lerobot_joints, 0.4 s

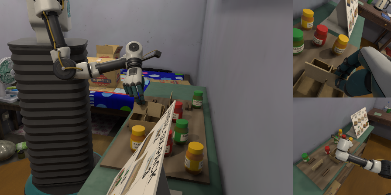R joints 9 18 96 -28 -104 105, 395 -466 119, 20 -18 -96, -35 -93 10, 0, tips 15 40 124, 24 53 125, 7 53 125, -10 42 56, -22 42 51. Torso joints 421. Base. Camera 268 -1282 450, 17 92 -36, 99 -16 4
{"j1.pos": 8.5, "j2.pos": 17.8, "j3.pos": 95.7, "j4.pos": -28.5, "j5.pos": -103.6, "j6.pos": 105.0, "grip.pos": 0, "thumb_x.pos": 15.1, "thumb_y.pos": 39.6, "thumb_z.pos": 124.2, "index_x.pos": 23.9, "index_y.pos": 53.3, "index_z.pos": 125.3, "middle_x.pos": 7.0, "middle_y.pos": 52.6, "middle_z.pos": 125.3, "ring_x.pos": -10.4, "ring_y.pos": 42.3, "ring_z.pos": 56.1, "little_x.pos": -22.0, "little_y.pos": 42.3, "little_z.pos": 50.9, "t1.pos": 421.4, "forward.pos": 0.0, "left.pos": 0.0, "turn_left.pos": 0.0}

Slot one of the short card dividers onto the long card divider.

{"j1.pos": 6.1, "j2.pos": 17.3, "j3.pos": 95.3, "j4.pos": -29.2, "j5.pos": -99.4, "j6.pos": 108.9, "grip.pos": 0, "thumb_x.pos": 16.0, "thumb_y.pos": 52.1, "thumb_z.pos": 120.3, "index_x.pos": 22.6, "index_y.pos": 47.8, "index_z.pos": 123.2, "middle_x.pos": 6.1, "middle_y.pos": 46.1, "middle_z.pos": 122.6, "ring_x.pos": -10.6, "ring_y.pos": 42.5, "ring_z.pos": 55.9, "little_x.pos": -21.3, "little_y.pos": 41.5, "little_z.pos": 51.5, "t1.pos": 421.4, "forward.pos": 0.0, "left.pos": 0.1, "turn_left.pos": 0.0}
